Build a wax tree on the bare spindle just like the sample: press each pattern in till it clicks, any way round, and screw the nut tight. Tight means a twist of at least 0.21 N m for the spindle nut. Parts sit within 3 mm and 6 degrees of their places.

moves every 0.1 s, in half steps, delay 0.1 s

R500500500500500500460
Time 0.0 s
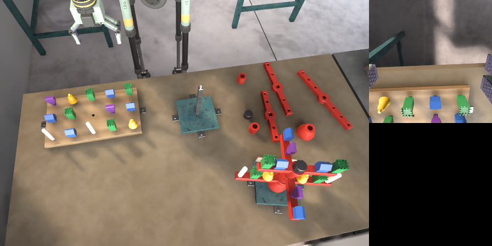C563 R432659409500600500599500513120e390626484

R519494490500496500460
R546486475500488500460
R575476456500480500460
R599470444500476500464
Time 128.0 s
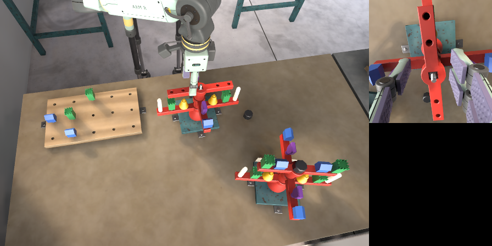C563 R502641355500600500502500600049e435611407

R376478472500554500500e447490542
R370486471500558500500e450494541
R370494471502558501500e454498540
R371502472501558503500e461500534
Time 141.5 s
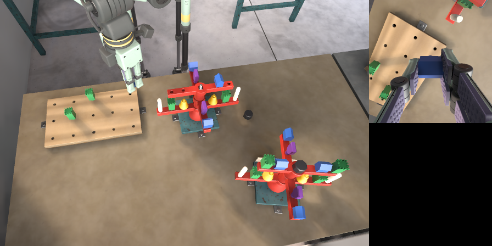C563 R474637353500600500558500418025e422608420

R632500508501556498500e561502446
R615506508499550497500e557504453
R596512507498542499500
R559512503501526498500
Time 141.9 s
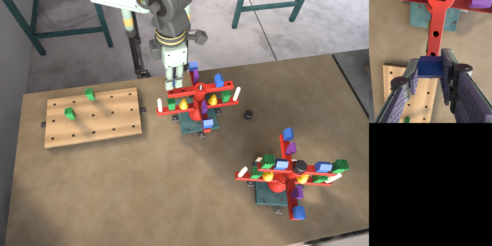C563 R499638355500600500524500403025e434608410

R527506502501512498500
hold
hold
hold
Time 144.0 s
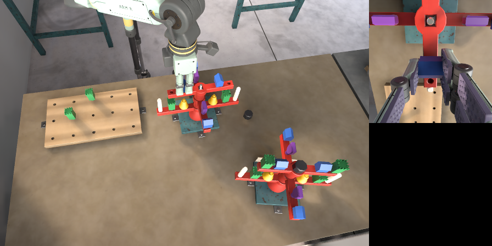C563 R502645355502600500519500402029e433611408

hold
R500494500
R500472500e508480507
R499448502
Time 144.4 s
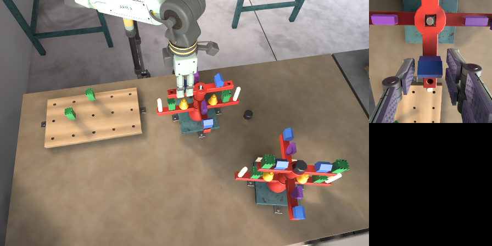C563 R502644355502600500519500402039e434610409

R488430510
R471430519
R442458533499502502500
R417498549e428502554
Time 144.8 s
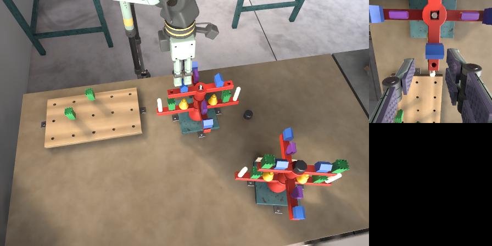C563 R498630358502600500519499402039e432605413

R404532555e409520564
R399550556e404536566
R398558547e411544564
R393562538e419550565
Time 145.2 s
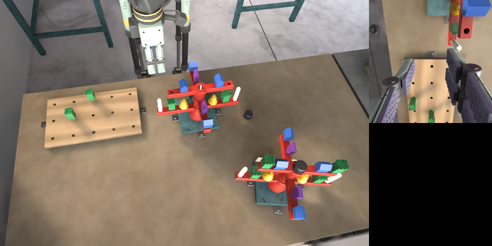C563 R477637370502600499519499402039e412611428

R391564527e430554561
R391562516501500503500e440554556
R390560501e452540557
R391560493e466520560
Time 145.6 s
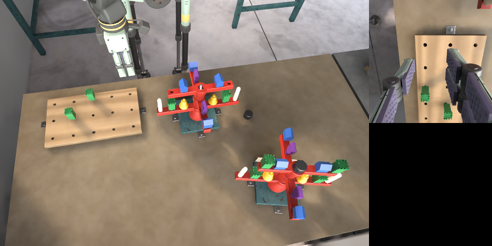C563 R454650374501600499519499402039e398622441

R389560487e472524551
R395562483501500503500e475532537
R408570484e485514535
R428574487e488510532
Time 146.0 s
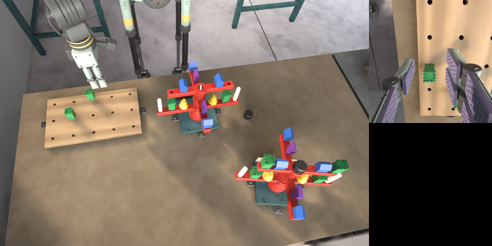C563 R431664371501600500519500402039e393627451

R460566493
R487556495
R501534498
hold
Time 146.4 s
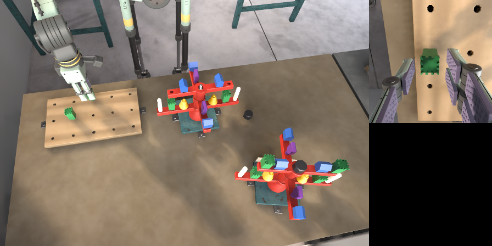C563 R423677370500600500519500402039e391632453

hold
hold
R500500500500500500460
hold
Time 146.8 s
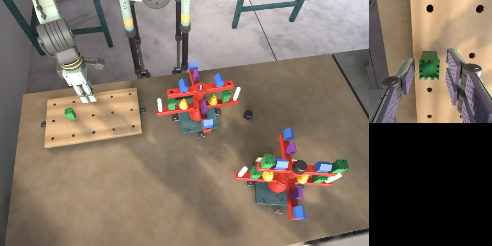C563 R423677370500600500519500402039e391632453

hold
hold
hold
hold
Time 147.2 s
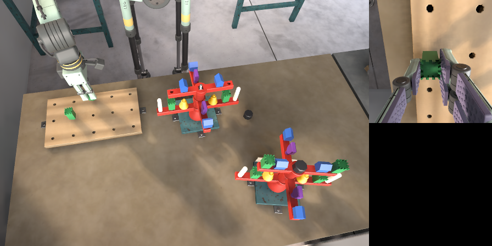C563 R423677370500600500519500402022e391632453

R502496501
R502476501
R507450503
R535430514e513460499
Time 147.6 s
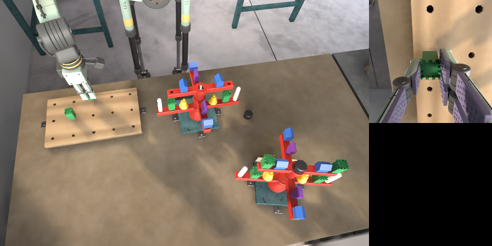C563 R424674370500600500518500402022e392629452

R565420525e518450498
R588428534e521450495
R602440541e520460488
R611450545e519472477
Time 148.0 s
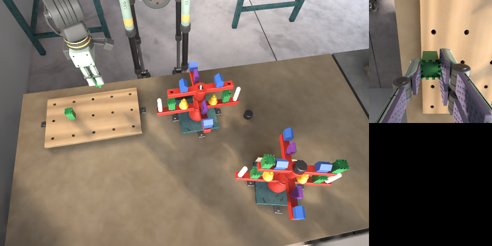C563 R438658376499600499519500402022e396619451

R614456544e520482465
R614462544e522488453
R613464541e528488444
R616462538e540472447
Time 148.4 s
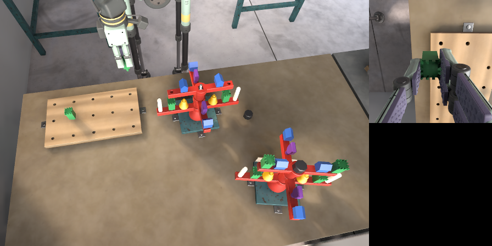C563 R463649385499600499519500402022e401615442

R619462537
R622462534
R622462528e568464434
R619464518e576480420
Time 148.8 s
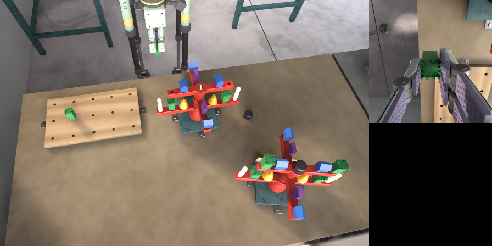C563 R488640393499600500519500402022e414605431

R622466511e588484416
R622468495e598480424
R618470477e606490425
R605480444e606500431
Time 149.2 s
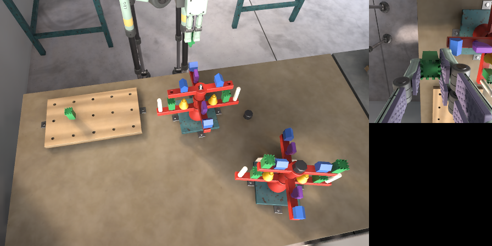C563 R514633394499600501519501402022e435602414

R585492413e594508444
R564500390
R549508384
R536518400
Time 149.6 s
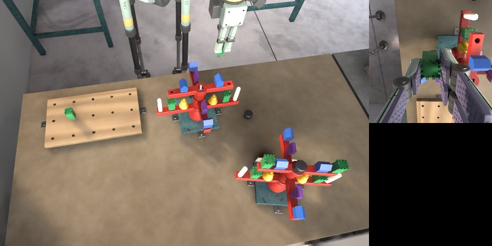C563 R531631375499600502519502402022e455604403

R524520426
R512514457
hold
hold
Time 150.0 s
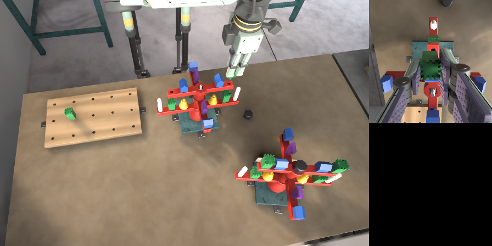C563 R536634362500600501519501402022e461607399

hold
hold
hold
R498514499498498499500
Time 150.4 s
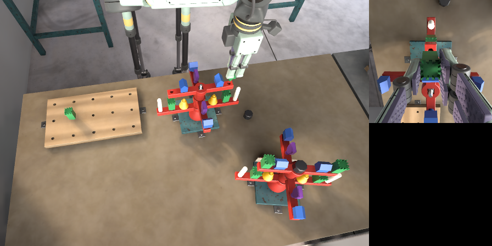C563 R536634362500600500519500402022e461607399

R498528499e485506499
R501536498499498504500e494506498
R504534500498500510500
R506534502495500518500
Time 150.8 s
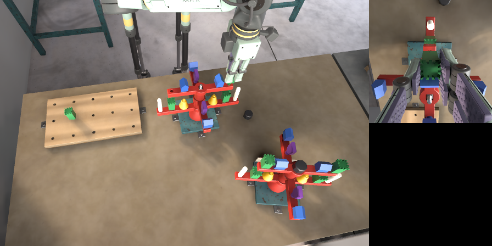C563 R536641362497600499520499402022e460608399

R508528501495500519500
R504522500499500515500
R498516499501500503500
R493498497506500485500
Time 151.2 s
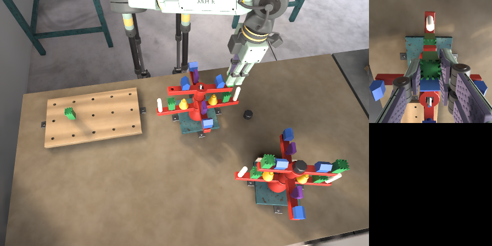C563 R538643362488599495520498402022e465607399

R487482495508502473500
R489482496506502479500
hold
hold
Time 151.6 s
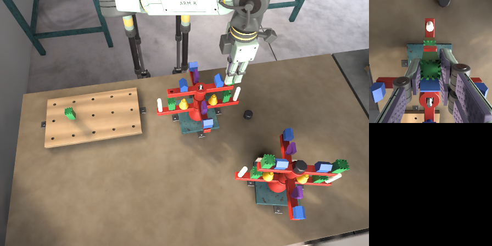C563 R536640362502600499519499402022e458610399

hold
R498498499
R498498499500500500518
hold
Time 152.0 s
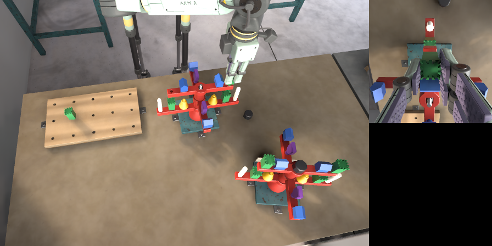C563 R536640362501600499519499402022e458609399

hold
hold
hold
hold
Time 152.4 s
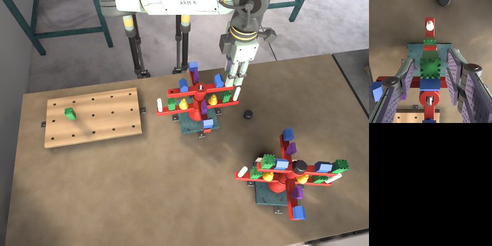C563 R536640362501600499519499402040e458609399

R500494500
R500472500
R491450501e509474514
R458444499
R421452493
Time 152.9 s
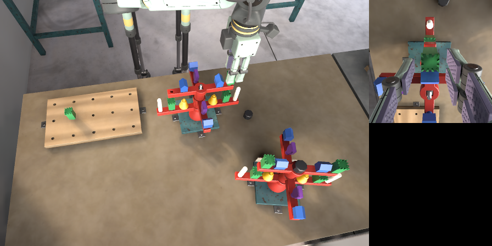C563 R534633362501600499519499402040e458605401

R389478487
R376506489e406510528
R367522490
R367526490
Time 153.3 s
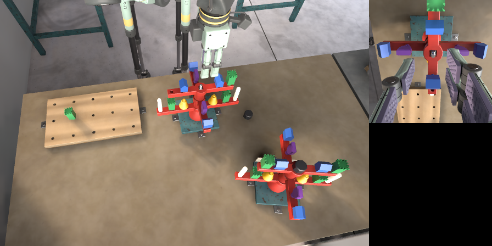C563 R510630359501600499519499402040e439607407

R369530488501500503500e412530535
R373532490e420528540
R369534488e424532542
R371534489e431536540
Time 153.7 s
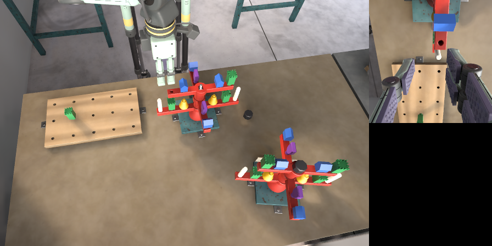C563 R482636357501600499519499402040e421614415

R369536488e434536543
R371536489e443526547
R373534490e454506553
R371536489e459508551
